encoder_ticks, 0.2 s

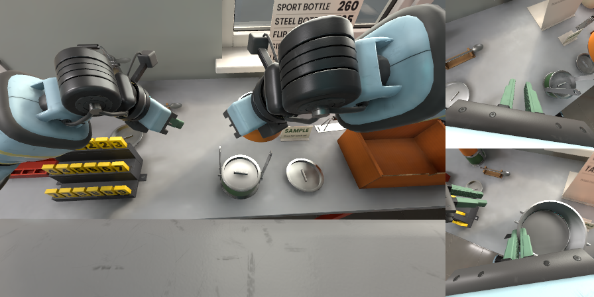R joints 108 30 -75 130 -113 89 64, 419 -36 237, 41 28 -87, 56 -83 0, 5. L joints 78 41 -52 128 -121 89 32, 469 120 185, 41 -33 -85, -63 -78 0, 20. Torso joints 437. Base. Camera 166 0 535, 54 0 -84, 0 -100 0
3273,2390,1191,3532,762,3064,2772,5,2941,2516,1455,3504,666,3058,2413,20,437,0,0,2048

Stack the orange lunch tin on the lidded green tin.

3271,2346,1160,3527,730,3063,2812,0,2943,2515,1455,3505,667,3060,2414,20,437,0,0,2048
